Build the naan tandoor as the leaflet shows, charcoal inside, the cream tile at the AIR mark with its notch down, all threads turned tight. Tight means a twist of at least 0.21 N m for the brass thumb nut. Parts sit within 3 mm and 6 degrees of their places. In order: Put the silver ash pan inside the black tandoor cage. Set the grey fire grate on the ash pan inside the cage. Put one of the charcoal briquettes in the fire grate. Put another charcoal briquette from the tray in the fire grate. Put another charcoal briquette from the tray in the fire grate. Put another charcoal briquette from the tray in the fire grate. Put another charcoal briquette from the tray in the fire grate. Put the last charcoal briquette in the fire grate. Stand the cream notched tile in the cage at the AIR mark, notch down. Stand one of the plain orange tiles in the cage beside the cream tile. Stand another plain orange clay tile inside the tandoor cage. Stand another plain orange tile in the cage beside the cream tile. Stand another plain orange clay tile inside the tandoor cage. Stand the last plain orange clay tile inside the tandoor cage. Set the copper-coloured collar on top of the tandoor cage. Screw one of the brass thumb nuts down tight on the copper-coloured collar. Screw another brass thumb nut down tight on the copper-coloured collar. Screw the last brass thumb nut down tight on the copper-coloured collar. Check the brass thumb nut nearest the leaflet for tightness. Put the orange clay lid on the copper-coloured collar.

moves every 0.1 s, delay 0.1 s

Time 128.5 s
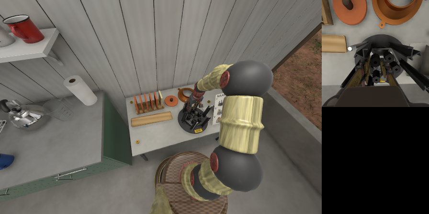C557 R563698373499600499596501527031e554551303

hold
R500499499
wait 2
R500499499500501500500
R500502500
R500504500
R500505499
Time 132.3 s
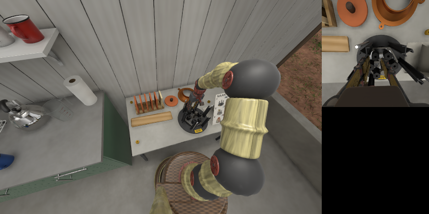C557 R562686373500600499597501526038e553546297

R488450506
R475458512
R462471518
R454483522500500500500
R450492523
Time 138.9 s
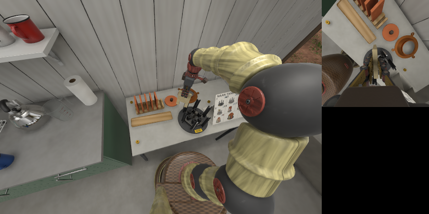C557 R543644369497600502535499594014e546532271

R539481469499480499500
R540481469500480499500
R541481468500479499500
R542483466500479499500
R545486464499480499500
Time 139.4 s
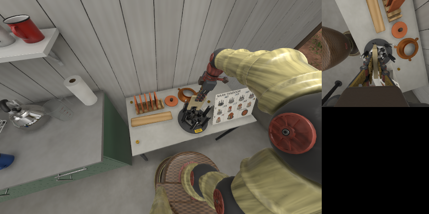C557 R563635353497600502500498600014e547530256

R545493464499481499500
R538510470499483499500
R528526478500486499500
R515533488
R505528496
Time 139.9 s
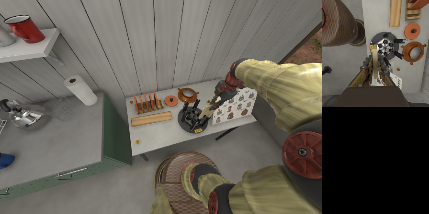C557 R579642341497600501474498597014e547530252

R500516499
R499505499500499500500
hold
R501497498500500500500
hold
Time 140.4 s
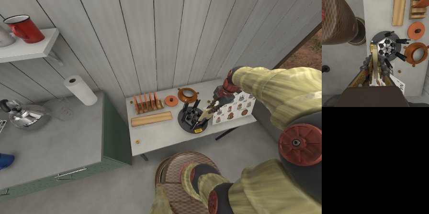C557 R579647341497600500474499596014e548530253

hold
R499499500
R498500500
R498502499
R499503498
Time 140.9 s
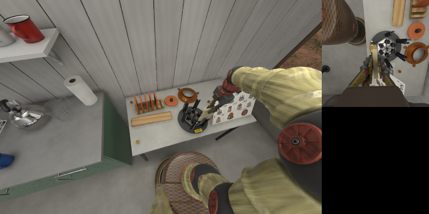C557 R578648341497600500474499597014e548531254

R500503499
R500503499
R500503499
R500503499
R501501499
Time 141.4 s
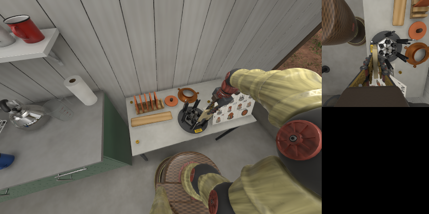C557 R578651341497600500474499597014e548531255

R500500499
R500498499
hold
hold
R500510499
R500523499
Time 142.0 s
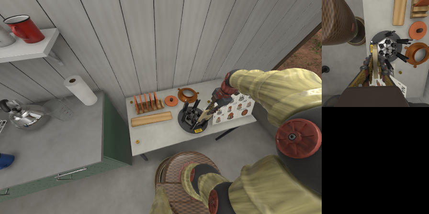C557 R578651341497600500474499597014e549531256

R500536499
R500540500
R500545498
R500545498500500500500
R500544498
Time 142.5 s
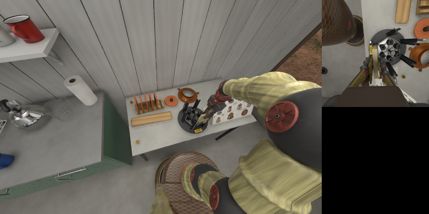C557 R578672341497600500474499597014e553535268

R500542499
R499535499
R500525499
R500512499
hold
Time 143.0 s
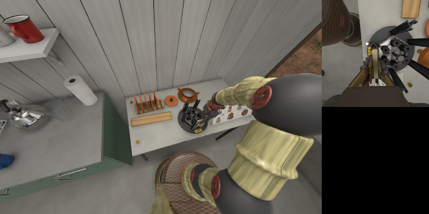C557 R578690341497600500474500597014e557540278

hold
hold
R500498500
hold
hold
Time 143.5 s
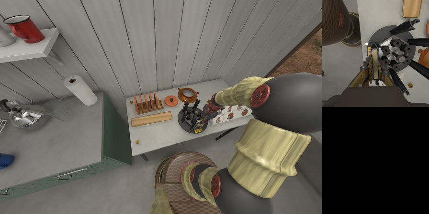C557 R578690341497600500474500597014e557541278

hold
R500498499
hold
hold
hold
R500499499500500500515
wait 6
